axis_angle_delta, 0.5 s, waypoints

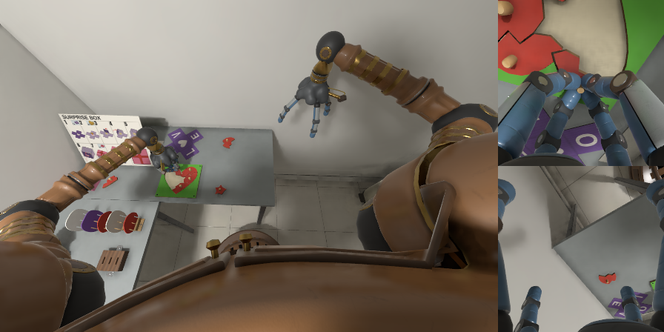R 611 -371 1129, 0 0 -100, 0 100 0, 195, tips 0 -110 179, 109 0 179, 0 109 179, -109 0 179. L 637 330 833, 0 0 -100, -79 61 0, 7, tips 0 13 179, 14 0 179, 0 -14 179, -13 0 179. Base. Camera 101 -13 1686, 47 -9 -88, -19 -98 0

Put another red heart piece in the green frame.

right position: 0.0 0.0 0.0; thumb: 0.0 0.0 0.0; middle: 0.0 0.0 0.0; ring: 0.0 0.0 0.0
left position: 0.0 -0.5 -0.2; rotation: 0.01 0.05 -1.00 2.0; gripper: 0.0; thumb: 0.0 -0.5 -0.3; index: -0.8 0.0 -0.4; middle: 0.0 0.8 -0.4; ring: 0.6 0.0 -0.3
base: 0.0 0.0 0.0
